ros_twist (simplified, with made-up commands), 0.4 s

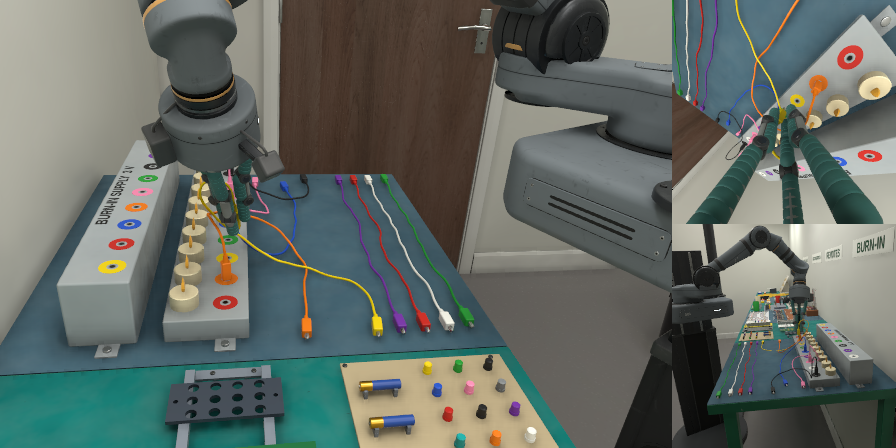R 381 410 98, 34 -29 -90, -75 49 -44, 14. Base. Camera -219 686 415, 72 -54 -44, -57 -82 6

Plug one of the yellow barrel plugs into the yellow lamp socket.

twist: {linear: {x: 0.002, y: 0.025, z: -0.029}, angular: {x: 0.05, y: -0.01, z: -0.08}}
gripper: {position: 0.000}
cmd_vel: {linear: {x: 0.000, y: 0.000}, angular: {z: 0.000}}
